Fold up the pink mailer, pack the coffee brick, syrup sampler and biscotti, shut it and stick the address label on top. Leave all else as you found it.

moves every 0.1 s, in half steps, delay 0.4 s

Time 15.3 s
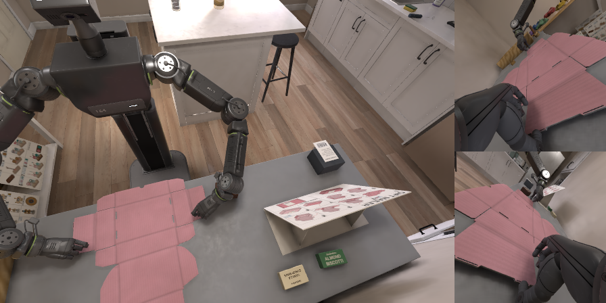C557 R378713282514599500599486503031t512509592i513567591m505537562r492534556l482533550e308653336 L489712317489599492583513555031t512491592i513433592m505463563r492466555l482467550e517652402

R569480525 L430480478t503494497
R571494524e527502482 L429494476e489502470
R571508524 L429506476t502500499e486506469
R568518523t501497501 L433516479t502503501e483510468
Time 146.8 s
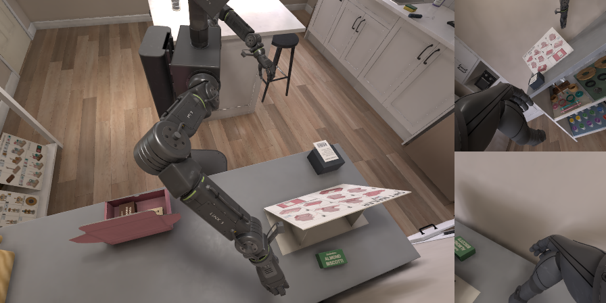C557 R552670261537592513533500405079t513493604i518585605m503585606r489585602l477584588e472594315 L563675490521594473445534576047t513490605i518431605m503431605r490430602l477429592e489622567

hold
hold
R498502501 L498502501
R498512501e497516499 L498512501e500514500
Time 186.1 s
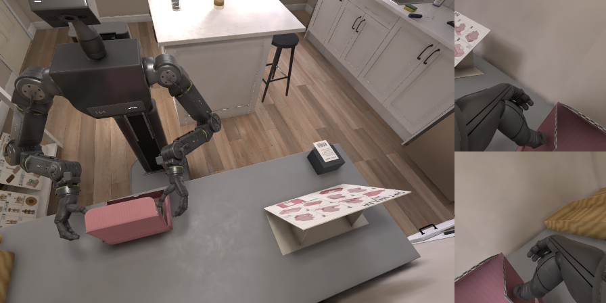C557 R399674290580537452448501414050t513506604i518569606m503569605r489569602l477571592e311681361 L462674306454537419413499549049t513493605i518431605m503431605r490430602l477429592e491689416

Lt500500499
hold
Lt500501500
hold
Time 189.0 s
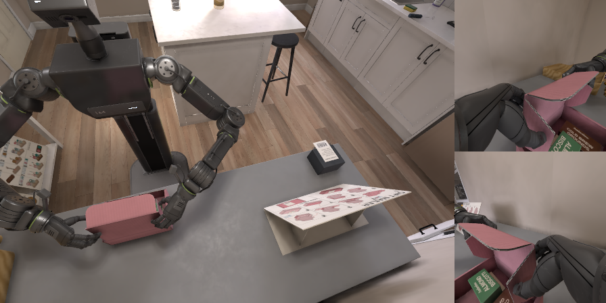C557 R407674292561571537559491420051t513507605i518571606m503571605r489571602l477573591e305651338 L454675304429571503513509599051t513493604i518429605m503429605r490428602l477427592e514659396

R488520547459496481500t500502500 L485522549453504495500t500498500
R487524545459496481500 L487528545453504495500e499526568
R488530542458496479500 L488532542453504495500
R489532540458496479500t500501500 L489536540453504495500
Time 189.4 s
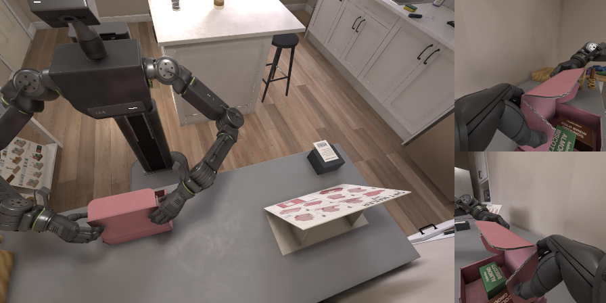C557 R407676296558573535570476432052t513506605i518572606m503571605r489571602l477573592e305654339 L452676308433574499527526593052t513493605i518428605m503429605r490428602l477427592e513662398

R490536537459494481500i500499500 L490538537453504493500i500502500
R491538534457496482500 L491540534452504491500t499500500i500501500m500498500r500499500
R493538531455496483500 L494540528456502489500t499501500i500501500r500498500l500498500
R492540529454498485500 L498538522460500489500
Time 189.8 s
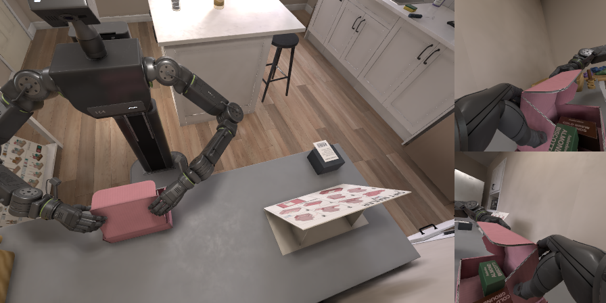C557 R405680303566573518567453443052t513507605i518572606m503571605r489567602l477568592e299656347 L450681315434573480530550581052t513493605i518427605m503429605r490428602l477427592e514666410

R495532521465500489500 L502534512471500492500t500501500
R497522513478502493500 L504532507
L504524503
R502504504497500499500
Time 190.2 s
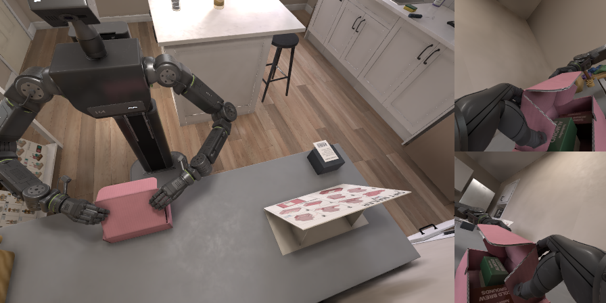C557 R404686308573568501563433460053t513506605i518572606m503571605r489566602l477568592e298667358 L449687320437568462535568564054t513494605i518427605m503428605r490427602l477425592e508675420

R501500502t501501500 Lt500501500
hold
Lt499503500
Lt499504500i499504500
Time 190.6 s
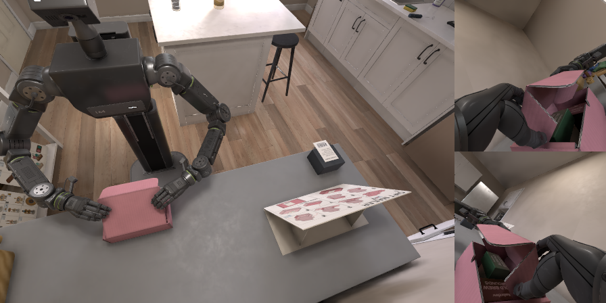C557 R403689310576565492560426469053t512506605i518573606m503571605r489566602l477568592e301676367 L449691321439565455536573557054t513493605i518426605m503427605r490426602l477425592e501681424

R496496502
R480482506t500501500i500499500 Lt498505500i499505500
R465466511501500502500t500499500i500501500m500501500r500501500l500501500 Lt498506500
R465458516500500509500t500498500i500502500m500502500r500502500l500502500
R479458520498498519500t500496500i500504500m500505500r500508500l500507500 Lt498507499i500505500
R499464523499498532500r500509500l500507500 Lt498507499
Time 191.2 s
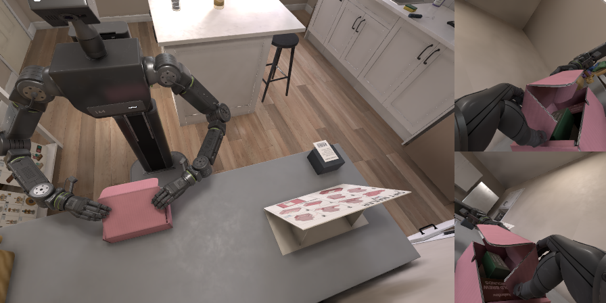C557 R403689310575565492560427469053t513506605i518573606m503571605r489566602l477568592e301676367 L450691321439565456537573557053t514492605i517425605m503427605r490426602l477425592e501681424

R511468526500496538500r500508500 Li501506500
R514470527500498543500l500503499e484384421 Lt498507500i501506501
R516470526498498544500e505430439 Lt497508500
R519472524497500547500
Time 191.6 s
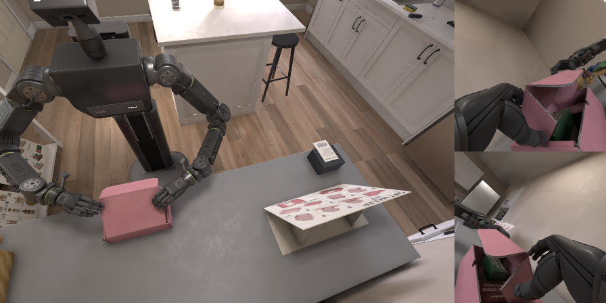C557 R398683312572569492564429469056t512505605i518574606m503573605r489569602l477571592e294667367 L450691321439565456537573557053t513492605i517426605m503427605r490426602l477425592e501681424

R524474521497500547500
R528478519499500546500 Lt497509499i500506500
R533482521500502543500
R551490530500514530500 L498506501t496509499
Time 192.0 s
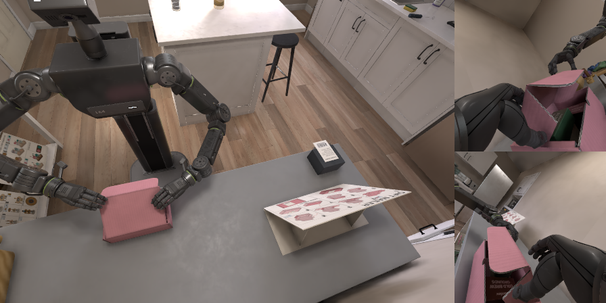C557 R400679316554584494580447471061t512503605i518576606m503576605r489577602l477577591e290649354 L450691321439565455536573557054t514493605i518426605m503427605r490426602l477425592e501681424

R572498539499526516500 Lt496510499
R590508543498534505500
R592510543498534501500
R565508529499524498500 Lt496510499
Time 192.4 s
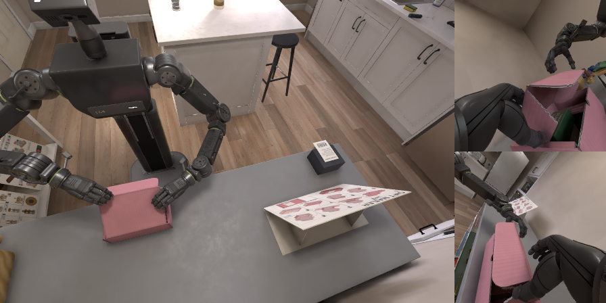C557 R403676320529595494591470471061t512503605i518576606m503576605r489577602l477578591e297651345 L450691321439565455536573557054t513493605i518427606m503427605r490426602l477425592e501681424

hold
Lt495511499
R502500504
R501500502500500500500 Lt495512498
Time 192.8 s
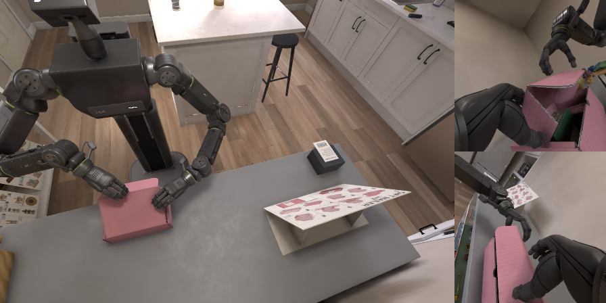C557 R417677326521597489587477456061t512503605i518576606m503576605r489577602l477578591e316662337 L450691321439565455536573558054t513493605i518427606m503427605r490426602l477425592e501681424

hold
hold
R500508496496500493500 Lt497507500i500503500r500502500l500502500
R498520488492500484500 Lt499503500i500501500r500506500l500506500
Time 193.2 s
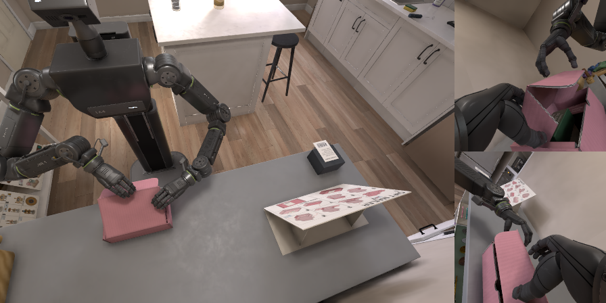C557 R421677328521597488584476452061t512503605i518576606m503576605r489577602l477578591e321666336 L450691321439565455536573557054t513493605i518427606m503427605r490426602l477425592e501681424

R499532480488500477500 Lt499502500i500500499
R501536475485500476500 Li500501500l499502500
R501540477487498480500 L497502499t499502500i500501500r500499500l500499500
R502542481490498485500 L496500497t500501500r500496500
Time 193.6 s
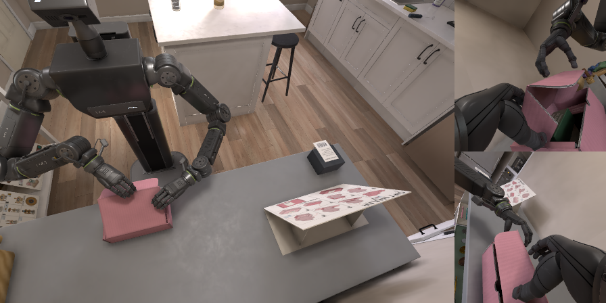C557 R421677327522597488584475452061t512503605i518576606m503576605r489577602l477578591e321666337 L450691321439565455536573558054t513493604i518427606m503427605r490427602l477425592e501681424

R497546490493500486500 Lt500502500i500499500m500499500r500495500l501499500
R493550504492500484500 Lt500502500i500499500
R491542509492500484500t499502500
R493526508t498502500
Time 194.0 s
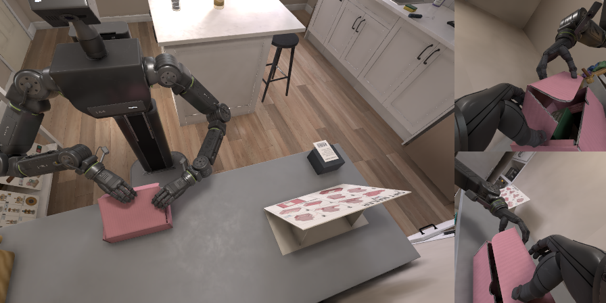C557 R422683323534592481580461454062t513502605i518576605m503576605r489577602l477578591e315670343 L450692321439565456537573557052t514491604i518426605m503427605r490432602l477429592e501681424

Ri500498500 Lt499502500
R498506501i500497500 Lt499503500
Ri500496500
Rt498502500i500495500
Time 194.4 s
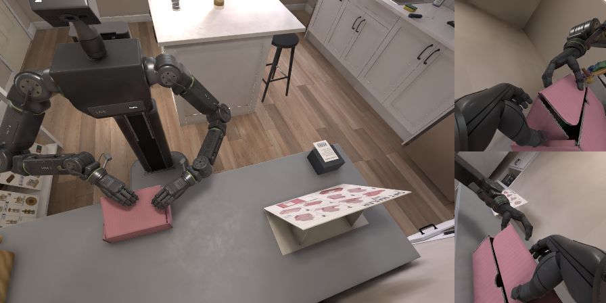C557 R421690323542588477576452456063t514502605i518578605m503576605r489577602l477578591e311673351 L450691321439565456537573558054t514492604i518425605m503427605r490427602l478428592e501681424

Rt497502500 Lt499504500
Ri500495500
Ri500494501
hold
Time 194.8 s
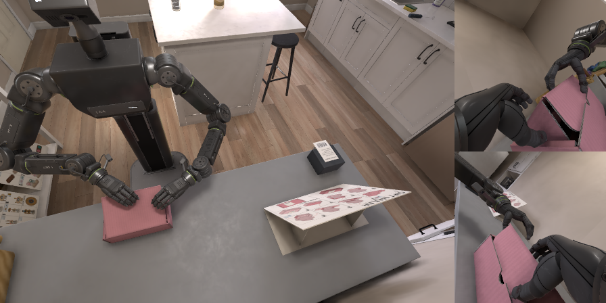C557 R421691323544587475575450457062t513502604i518578605m503576605r489577602l477578591e310674353 L450691321439565456537573557054t514492604i518425605m503426605r490427602l478428592e501681424

Lt499505500
Ri500493501 Lt499504500
Rt497502500 Lt499503500
Lt499502500
Ri500493500
Ri500492500 Lt499501500
Lt499500500
hold
Rt496502500 Lt499499500
Rt496503500
Lt499498500
Lt499498501
Ri500493501
hold
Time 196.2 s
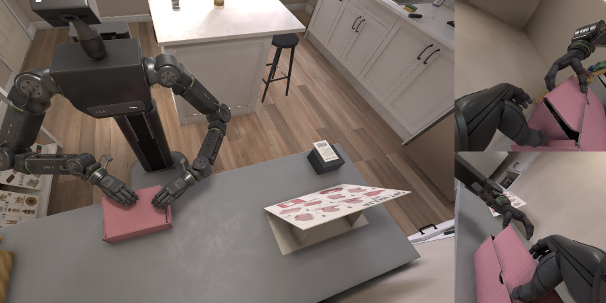C557 R421691323544586475575450457062t513502604i518577605m503576605r489577602l477578591e310674353 L450692321439565456537573558053t514491604i518425605m503426605r490427602l478428592e501681424

Rt498504500 Lt500498500
Rt498501500i500496501m500503500r500503500l500503499
Rt498496500i500501501m500506500r500506500l499505498 Lt500499500
Rt498495500i500502501m500506500
Rt499495500i501502500
Rt500496500i501502500
Rt501499500i501502500
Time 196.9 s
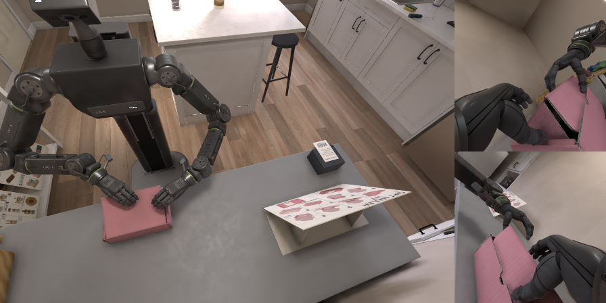C557 R421691323544586475575450457062t512502604i517576606m503577605r489577602l477578590e310674353 L450692321439565456537573558052t513490605i518425605m503426605r490427602l478428592e501681424

Rt502500500i500502500 Lt501500500
Ri500502500
R499500503501500502500t501497500i500505499m500504500r500504500l500503498
R495498507506496512500t501496500i500505499
R490500512512490523500 L500498500t500501500
R488500515515486533500 L513486503
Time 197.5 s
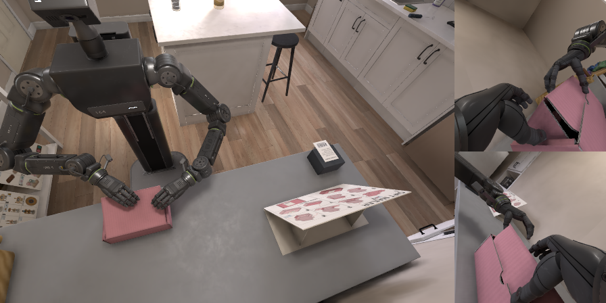C557 R421692323544587475575450457073t512496604i518581606m503583605r489583602l476583589e310674353 L450692321439565456537573558052t514490605i518425605m503426605r490427602l478428592e501681424

R487504518516486535500 L528472506
R489512522516490535500 L540462508
R491518522514494531500i501496502 L546460510t500502500m500498500r500497500l500497500
R494526519511498521500i501495502e521494480 L548466509503496494500t499504500
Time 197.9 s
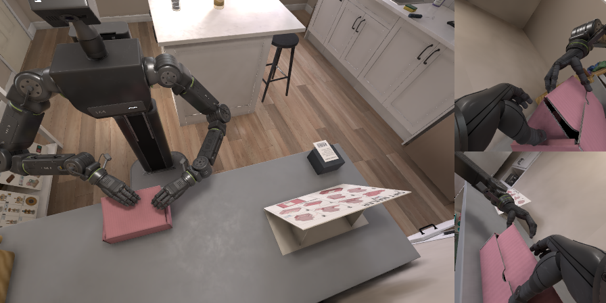C557 R420692324537591480580458458080t513492604i518588605m503586605r489586602l477583588e310672350 L450691320439565456537573558053t514491605i518425605m503426605r490427602l478428592e501681424

R497528513506500512500i501495502 L547472505510492488500l500497500e550444506
R497530508504500507500i501496501 L548480502517488480500t499503499l499497499e565422500
R498528505m501498500 L549486499523484475500e569408494
R498522505i500497501 L551492498526482471500t500501500e563406492
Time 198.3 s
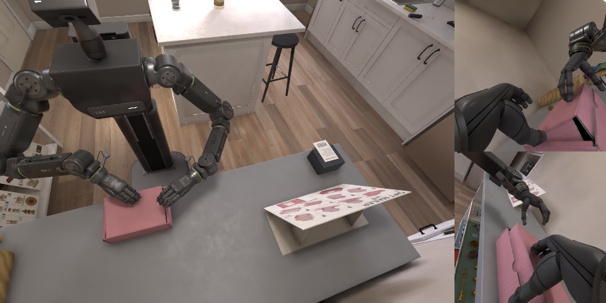C557 R418694328520598490589478459080t513492604i517589604m503588605r489586602l477583588e313668343 L457686321439566456537573558054t513492605i518425605m503426605r490426602l477426592e505678425

Rm501498501 L551492498525482469500t500501500i500499500e553412489
L553492497525482469500e540424486
Ri500499500m501497501 L553492497525482469500
L555494497526482471500
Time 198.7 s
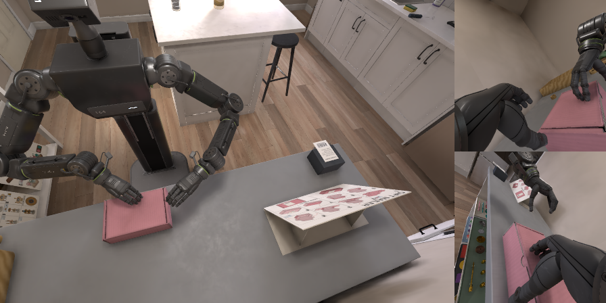C557 R418699329516598493589482459080t513492604i518585605m503588605r489586602l477583588e315668342 L465683321451577459540562567058t513496604i518425605m503425605r490424602l477425592e514667426

Ri500501500 L552494496527482470500
Ri500503499 L552494496526480468500
L549494495525482469500
Ri500503499 L535494498516486478500
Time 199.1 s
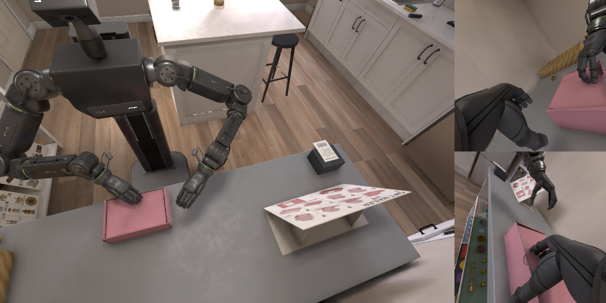C557 R418700329516598493589482459080t513492604i518583606m503588605r489586602l477584588e315669343 L475683321470589467542544579060t513496604i518424605m503425605r490424602l477425592e522653424

Ri500504499m501497501 L518496500
Ri500504498m501496501
Ri500504498
Ri500501499
